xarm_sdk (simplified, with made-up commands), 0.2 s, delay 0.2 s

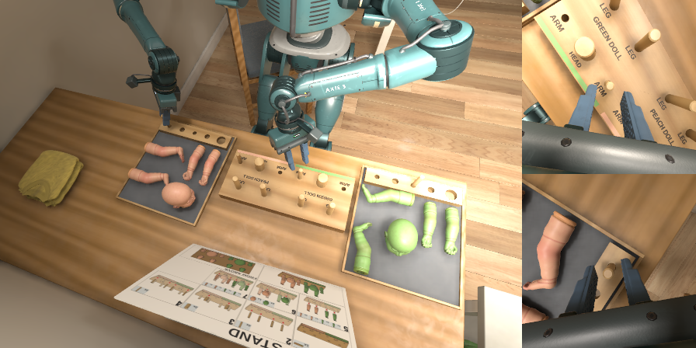R 424 -355 71, 26 -28 -93, -74 -68 0, 32. L 482 109 102, 25 26 -93, 71 -71 -1, 32. Base. Camera 832 176 755, -39 -21 -90, -32 95 -8
right.set_servo_cartesian([424.3, -355.0, 71.1, 179.9, -22.3, -47.3])
right.set_gripper_position(246)
left.set_servo_cartesian([482.3, 109.0, 102.1, -179.6, -21.0, 44.8])
left.set_gripper_position(246)
base.move(0.0, 0.0, 0.0)

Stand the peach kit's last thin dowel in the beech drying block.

right.set_servo_cartesian([426.3, -357.2, 64.1, 180.0, -22.3, -47.2])
left.set_servo_cartesian([482.2, 108.9, 101.5, -179.6, -21.0, 44.8])
